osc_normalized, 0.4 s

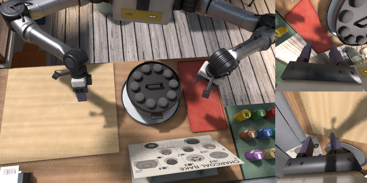R 546 -229 199, 52 9 -85, -83 -14 -53, 50. L 471 289 278, 0 0 -100, -50 -86 0, 54. Base. Camera 859 -19 1075, -37 3 -93, -7 100 6

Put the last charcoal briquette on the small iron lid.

done
